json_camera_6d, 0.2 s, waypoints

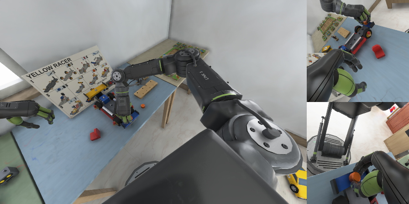R -131 82 564, 0 62 79, 5 79 -62, 21, tips 15 30 124, 24 67 125, 6 65 125, -10 40 63, -21 40 57. L -468 90 437, -1 62 78, -84 42 -35, 33, tips 16 -23 124, 24 -70 126, 6 -71 125, -10 -41 66, -21 -39 59. Base. Camera 578, 0 -62 -78
{"right": {"position": [-0.131, 0.082, 0.564], "rotation": [0.999, -0.041, 0.035, 0.054, 0.785, -0.617], "gripper": 0.021, "thumb": [0.015, 0.030, 0.124], "index": [0.024, 0.067, 0.125], "middle": [0.006, 0.065, 0.125], "ring": [-0.010, 0.040, 0.063], "little": [-0.021, 0.040, 0.057]}, "left": {"position": [-0.468, 0.090, 0.437], "rotation": [0.545, 0.658, -0.519, -0.838, 0.422, -0.345], "gripper": 0.033, "thumb": [0.016, -0.023, 0.124], "index": [0.024, -0.070, 0.126], "middle": [0.006, -0.071, 0.125], "ring": [-0.010, -0.041, 0.066], "little": [-0.021, -0.039, 0.059]}, "base": [0.000, 0.000, 0.000]}

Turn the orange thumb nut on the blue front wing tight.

{"right": {"position": [-0.130, 0.082, 0.564], "rotation": [0.926, 0.296, -0.233, -0.377, 0.723, -0.579], "gripper": 0.006, "thumb": [0.016, 0.041, 0.120], "index": [0.023, 0.060, 0.124], "middle": [0.006, 0.058, 0.123], "ring": [-0.010, 0.040, 0.059], "little": [-0.021, 0.039, 0.053]}, "left": {"position": [-0.467, 0.090, 0.436], "rotation": [0.544, 0.657, -0.522, -0.839, 0.421, -0.345], "gripper": 0.033, "thumb": [0.016, -0.023, 0.124], "index": [0.024, -0.070, 0.126], "middle": [0.006, -0.071, 0.125], "ring": [-0.010, -0.041, 0.066], "little": [-0.021, -0.039, 0.059]}, "base": [0.000, 0.001, -0.001]}
